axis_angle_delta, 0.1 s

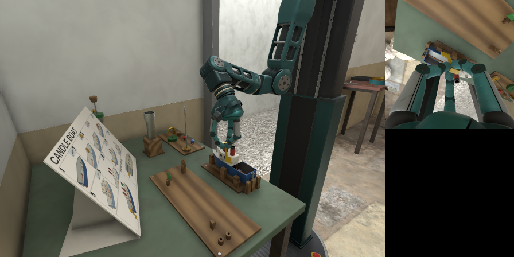R 395 8 164, 1 2 -100, -1 -100 -2, 5, tips 0 -6 150, 11 7 152, -11 7 152. Base. Camera 811 435 460, -52 -77 -38, -82 57 -3

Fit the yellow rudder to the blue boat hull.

position: -2.6 4.4 -0.2; rotation: 0.90 0.33 0.27 0.6; gripper: 0.0; thumb: 0.0 0.6 -0.3; index: -2.1 -0.7 -1.2; middle: 2.1 -0.8 -1.3
base: 0.0 0.0 0.0
